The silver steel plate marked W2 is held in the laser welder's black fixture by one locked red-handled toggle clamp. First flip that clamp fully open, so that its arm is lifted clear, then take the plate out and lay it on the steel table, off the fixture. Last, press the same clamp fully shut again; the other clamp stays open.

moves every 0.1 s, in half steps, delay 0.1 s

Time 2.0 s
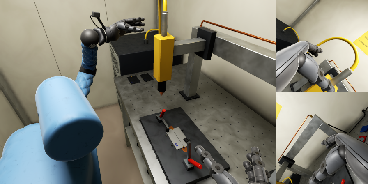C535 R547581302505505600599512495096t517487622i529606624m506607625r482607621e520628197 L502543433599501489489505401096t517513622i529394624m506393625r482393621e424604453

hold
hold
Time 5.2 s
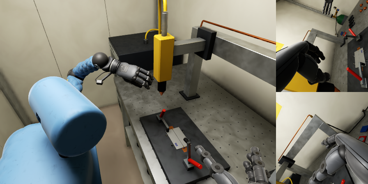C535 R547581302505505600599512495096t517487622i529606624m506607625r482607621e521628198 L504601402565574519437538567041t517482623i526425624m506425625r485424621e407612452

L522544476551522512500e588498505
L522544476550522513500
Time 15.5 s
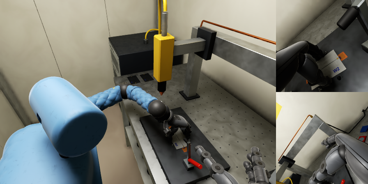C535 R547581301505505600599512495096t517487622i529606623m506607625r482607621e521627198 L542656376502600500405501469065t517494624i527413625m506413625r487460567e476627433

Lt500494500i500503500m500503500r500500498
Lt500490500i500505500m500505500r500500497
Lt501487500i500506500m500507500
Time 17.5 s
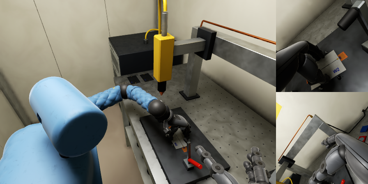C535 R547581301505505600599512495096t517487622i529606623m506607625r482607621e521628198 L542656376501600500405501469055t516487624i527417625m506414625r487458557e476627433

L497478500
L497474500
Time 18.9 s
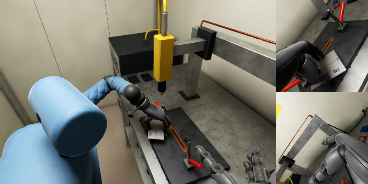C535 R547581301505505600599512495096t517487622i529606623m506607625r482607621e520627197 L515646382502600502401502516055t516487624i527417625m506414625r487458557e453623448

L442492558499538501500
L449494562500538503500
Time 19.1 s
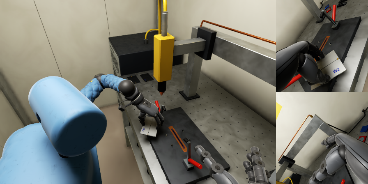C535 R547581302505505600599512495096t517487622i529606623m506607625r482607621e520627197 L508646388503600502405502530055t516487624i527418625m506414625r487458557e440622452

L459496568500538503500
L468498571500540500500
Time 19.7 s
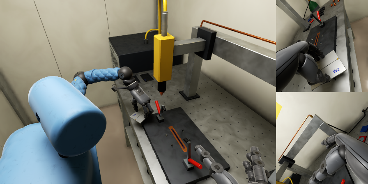C535 R547581302505505600599512495096t517487622i529606623m506607625r482607621e520627197 L499647411502600500426502567055t515487624i527418625m506414625r487458557e412618453

L506514576500538500500
L509516576500538500500
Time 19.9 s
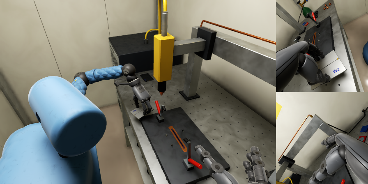C535 R547581302505505600599512495096t517487622i529606623m506607625r482607621e520627197 L499649422502600499439502580055t515487624i527418625m506414625r487458557e413620453

L510516572501538501500e548516504
L513518566501538501500e555514502
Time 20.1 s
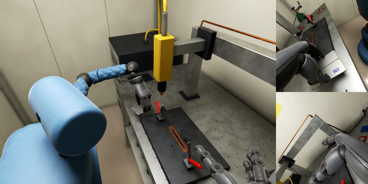C535 R547581302505505600599512495096t517487622i529606623m506607625r482607621e520627197 L500651428501600498448502586055t515487624i527418625m506414625r487458557e415621454

L511522553501532501500
L507526539501524501500
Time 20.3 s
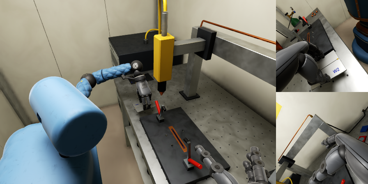C535 R547581302505506600599512495096t517487622i529606623m506607625r482607621e521628198 L502653435501600498460502592055t515487624i527418625m506414625r487458557e421622454

L502528521501514501500
L502526507
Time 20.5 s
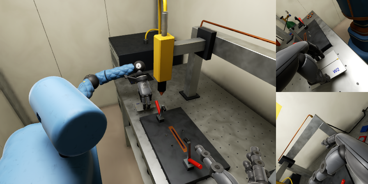C535 R547581302505505600599512495096t517487622i529606623m506607625r482607621e521627198 L503657439500600498468502595055t515487624i527418625m506414625r487458557e425624454

L499522499
L499516499501500499500
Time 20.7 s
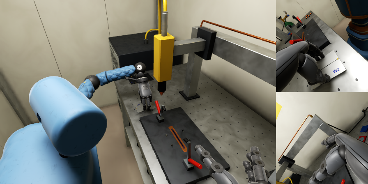C535 R547581302505505600599512495096t517487622i529606623m506607625r482607621e521627198 L503660440500600498469502595055t515487624i527418625m506414625r487458557e425625454

L499506499
hold
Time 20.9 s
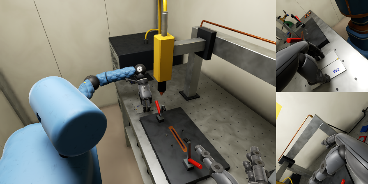C535 R547581302505505600599512495096t517487622i529606623m506607625r482607621e521627197 L503662440500600498469502595055t515487624i527418625m506414625r487458557e425625453

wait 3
L498496496
hold
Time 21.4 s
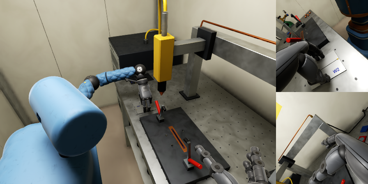C535 R547581302505505600599512495096t517487622i529606623m506607625r482607621e521627197 L503662440500600498469502595055t515487624i527418625m506414625r487458557e425625453

hold
L499494499
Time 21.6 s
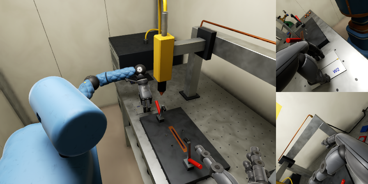C535 R547581302505505600599512495096t517487622i529606623m506607625r482607621e521627198 L503662439500600498469502595055t515487624i527418625m506414625r487458557e425625453

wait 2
L499496499t504468492i499514498m500518496
Lt502486499i500504500m500508499r500501504
Lt501506500i501493500m500496500r500501505
Lt501513500i501489500m500492500r500501505
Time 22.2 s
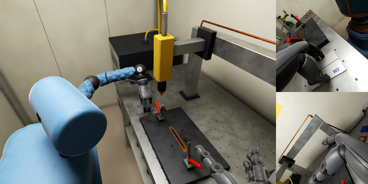C535 R547581302505505600599512495096t517487622i529606623m506607625r482607621e521627198 L503662439500600498469502595055t516487624i527417625m506414625r487458558e425625453

Lt501516499i501488500m500491500r500500506
Lt500511499i501494500m500494500r500501505
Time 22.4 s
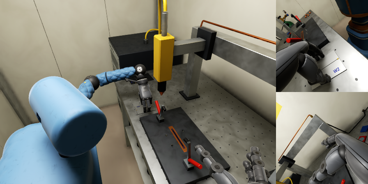C535 R547581302505505600599512495096t517487622i529606623m506607625r482607621e521627198 L503662439500600498469502595063t516491624i527412625m506411625r487459562e425625453

Lt500504500
hold
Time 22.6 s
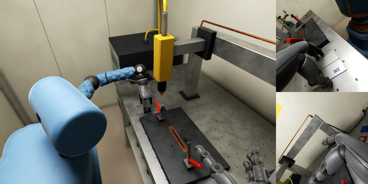C535 R547581302505505600599512495096t517487622i529606623m506607625r482607621e521627198 L503662439500600498469502595079t517501624i528406625m506406625r487459565e425625453

Lt500499500
hold
hold
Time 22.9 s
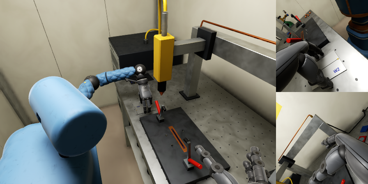C535 R547581302505505600599512495096t517487622i529606623m506607625r482607621e521627198 L503662439500600498469502595079t517501624i528406625m506405625r487460567e425625453

L499494499
L499490499
L499486499
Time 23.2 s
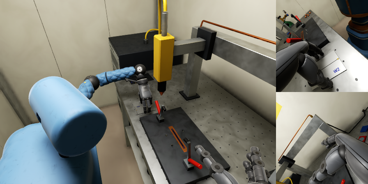C535 R547581302505505600599512495096t517487622i529606623m506607625r482607621e521627198 L503662439500600498469502595079t517501624i528406625m506405625r487460567e425625453

L497482497
L497478497
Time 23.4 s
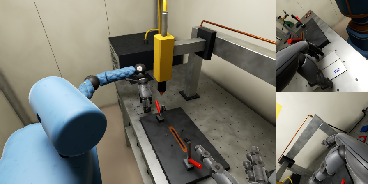C535 R547581302505505600599512495096t517487622i529606623m506607625r482607621e521627198 L503661439500600498469502595079t517501624i528406625m506405625r487460567e425625453

L499476499
L499476499
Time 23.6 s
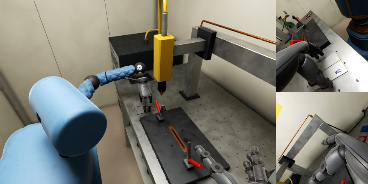C535 R547581302505505600599512495096t517487622i529606623m506607625r482607621e521627198 L503658439500600498469502595079t517501624i528406625m506405625r487460567e425624454

L499476499
L499476499
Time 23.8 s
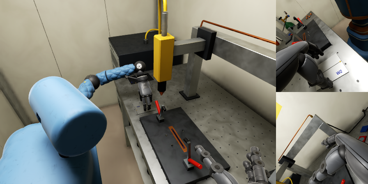C535 R547581302505505600599512495096t517487622i529606623m506607625r482607621e521627198 L503656439500600498469502595079t517501624i528406625m506405625r487460567e426624454

L499482499
hold
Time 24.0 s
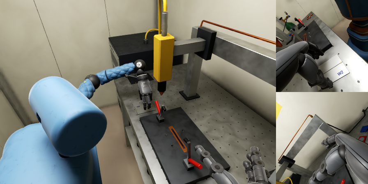C535 R547581302505505600599512495096t517487622i529606623m506607625r482607621e521627198 L503654439500600498469502595079t517501624i528406625m506405625r487460567e426624454

hold
hold
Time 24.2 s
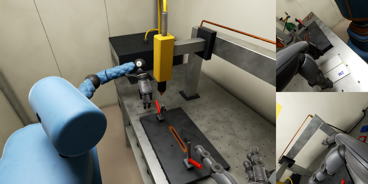C535 R547581302505505600599512495096t517487622i529606623m506607625r482607621e521627198 L503653439500600498469502595079t517501624i528406625m506405625r487460567e426624454

hold
L498488493500500494500t500497500i500501500m500502500
L498478487498498487500t500492500i499507500m500508500
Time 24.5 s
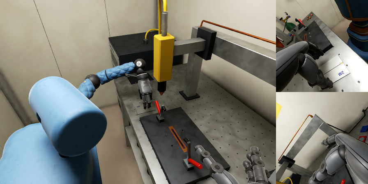C535 R547581302505505600599512495096t517487622i529606623m506607625r482607621e521627198 L503653439501600498469502595079t517501624i528406625m506406625r487460567e426624454

L496478478498496479500t500488500i499510500m500512500
L495484471496496472500t500489500i499510500m500512500
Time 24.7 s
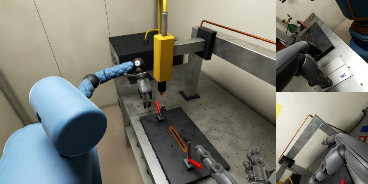C535 R547581302505505600599512495096t517487622i529606623m506607625r482607621e521627198 L503650437507600498468504595070t517496624i528410625m506410625r487460567e424623454

L496482463496496466500t500489500i499510500m500512500
L497478459496494463500t500492500i499510500m500505500
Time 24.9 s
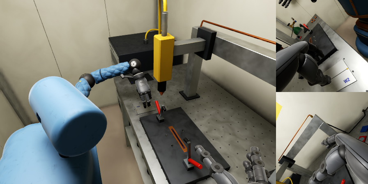C535 R547581302505505600599512495096t517487622i529606623m506607625r482607621e521627198 L503649434518598497467509594055t517489624i527416625m506418625r487460567e419622454

L497476459494494462500t500498500i500504500m500505500
L498478460494494462500t500498500i500504500
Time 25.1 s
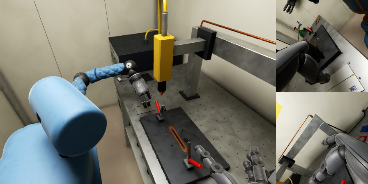C535 R547581302505505600599512495096t517487622i529606623m506607625r482607621e521627198 L504647429532595496467515593045t517484624i526423625m506422625r487460567e411620453

L498480460494494462500i500503499m500503499
L495482458494494462500t501491499i499507499m500505499r500499498
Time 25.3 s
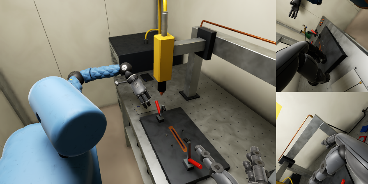C535 R547581302505505600599512495096t517487622i529606623m506607625r482607621e521627198 L504644425545589495467522592044t517484624i526424625m506424625r487460567e404617452

L497486459494496462500t500499500i500501500m500501500r500499500
L503488464494496462500m500499500r500500501
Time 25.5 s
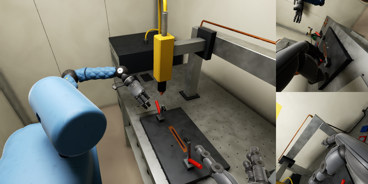C535 R547581302505505600599512495096t517487622i529606623m506607625r482607621e521628198 L504643421557582494469528591036t517480623i526428624m506427624r487460566e398613450

L519488477496494463500t499503500i500497500
L533488487497492462500m500499500
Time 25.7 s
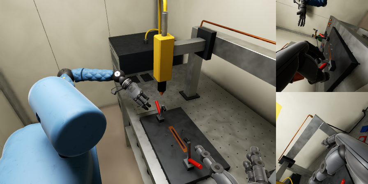C535 R547581302505505600599512495096t517487622i529606623m506607625r482607621e521628198 L505641417568573494472534590039t517481624i526426625m506426624r487460567e393610448

L545492498499492466500
L553494505500494470500
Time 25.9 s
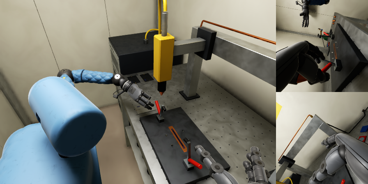C535 R547581302505505600599512495096t517487622i529606623m506607625r482607621e521628198 L510640416578563495474539588041t517482623i526425625m506425624r487460567e393611448

L553496505501496479500
L545498501501498487500
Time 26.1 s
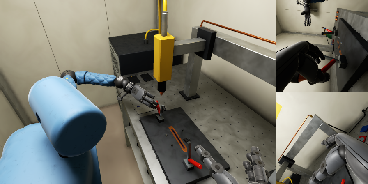C535 R547581302505505600599512495096t517487622i529606623m506607625r482607621e521628198 L517639417583555497476541588041t516482623i526425624m506425624r487460567e396613449

L527492492507500495500
L511486483514500502500
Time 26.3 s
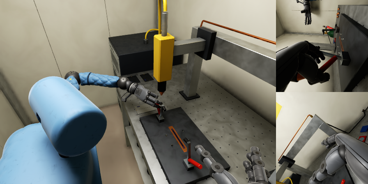C535 R547581302505505600599512495096t517487622i529606623m506607625r482607621e521628198 L521640417585552498477542588041t516482623i526425624m506425624r487460567e400616451

L503484479521500506500
L503484479526500507500
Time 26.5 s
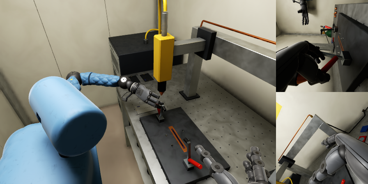C535 R547581302505505600599512495096t517487622i529606623m506607625r482607621e521627198 L522638416584554501476535590044t517485624i526425624m506425624r487460567e402617451

L503484476530500509500t500496500
L506486473533500511500t500495500
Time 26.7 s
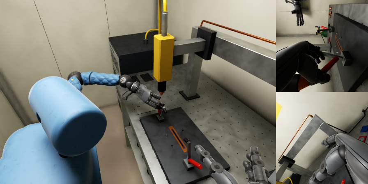C535 R547581302505505600599512495096t517487622i529606623m506607625r482607621e521627198 L523637414583556507475525594044t517485624i526425624m506425624r487460567e404617452

L510490466536500514500t500495500
L515492460537498513500t500495500
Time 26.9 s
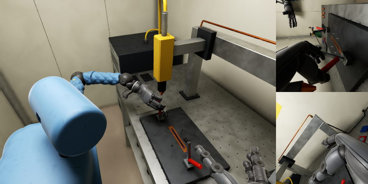C535 R547581302505505600599512495096t517487622i529606623m506607625r482607621e521627198 L524636411580558514475512596042t516483624i526425624m506425624r487460567e408618453

L517496455534498510500e578502507
L517502455527500509500
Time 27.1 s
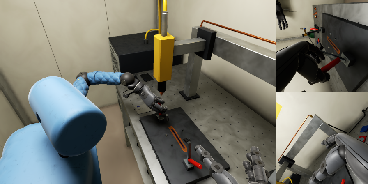C535 R547581302505505600599512495096t517487622i529606623m506607625r482607621e521627198 L526636407578559522474498597040t517481624i526425624m506425624r487460567e415619454

L517508455520500508500t501497500
L515518457513500504500
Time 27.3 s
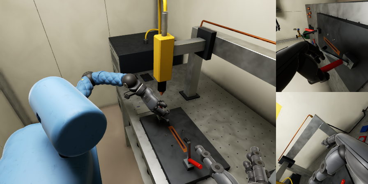C535 R547581302505505600599512495096t517487622i529606623m506607625r482607621e521628198 L528636402576559528474488596040t516481624i526425624m506425624r487460567e423619454

L513520463507500501500t501498500
L509518470
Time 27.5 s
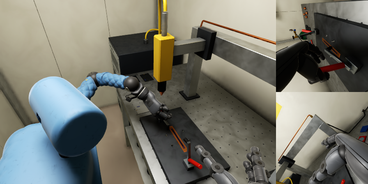C535 R547581302505505600599512495096t517487622i529606623m506607625r482607621e521628198 L529639398575559530475483595038t517479624i526425624m506425624r487460567e430620454

L505510480t500502500
hold
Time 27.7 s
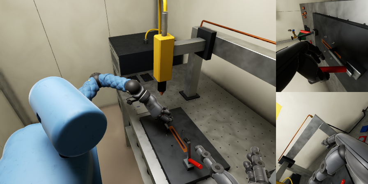C535 R547581302505505600599512495096t517487622i529606623m506607625r482607621e521628198 L531640396575559531474483595040t516482624i526425624m506425624r487460567e434621453

hold
L496498499t501498499i500499500m500499500
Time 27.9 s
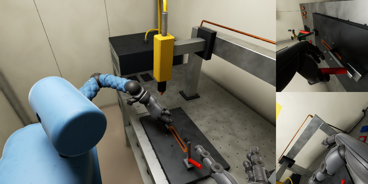C535 R547581302505505600599512495096t517487622i529606623m506607625r482607621e521627198 L531641395575559531474483595043t516484624i526425624m506425624r487460567e435621453

L490488505t502504499i501493500m500493500
L484472512499502501500t502511500i501488500m500487500
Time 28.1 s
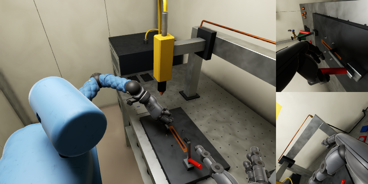C535 R547581302505505600599512495096t517487622i529606623m506607625r482607621e521628198 L530641395575559531474483595044t516484623i526424624m506425624r487460567e435621453

L474454511497504503500t502518500i502484500m500483500
L462446509495504506500t500518500i501485500m500482500
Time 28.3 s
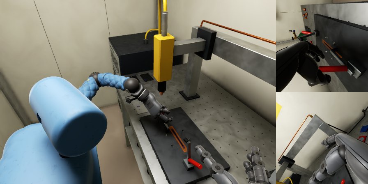C535 R547581302505505600599512495096t517487622i529606623m506607625r482607621e521628198 L528637396575559530475483595059t517491623i527416625m506416625r487460567e433620453

L444446505492502509500t499517499i502483500m500482500
L427452506489500509500t499513498i501486499m500486500
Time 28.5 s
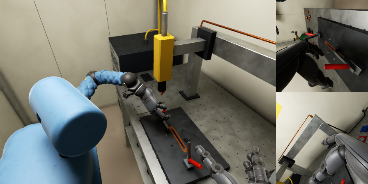C535 R547581302505505600599512495096t517487622i529606623m506607625r482607621e521628198 L524631397573562527477485596082t517503623i528406625m506404625r487460567e430618454

L420456508489498506500
L420456510490496505500i500497499
